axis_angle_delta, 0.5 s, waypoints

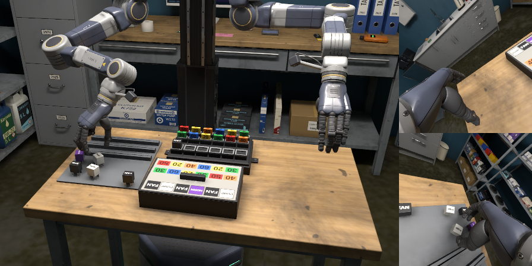R 520 -190 956, 0 0 -100, 75 -66 0, 48, tips 15 15 124, 24 78 125, 6 79 125, -10 40 66, -22 39 60. L 548 455 1071, 0 -1 -100, -100 -1 0, 96, tips 15 12 123, 21 -106 124, 4 -106 125, -13 -107 122, -28 -104 102. Base. Camera 1526 317 1566, -87 -16 -46, -19 98 0

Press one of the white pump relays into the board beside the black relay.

right position: 0.0 0.0 -1.2; rotation: -0.70 -0.40 0.59 0.1; gripper: 3.9; thumb: 0.0 0.5 0.0; index: 0.0 -0.5 0.0; middle: 0.0 -0.4 0.0; ring: 0.0 0.0 0.0; little: 0.0 0.0 0.0
left position: 0.0 0.0 0.0
base: 0.0 0.0 0.0
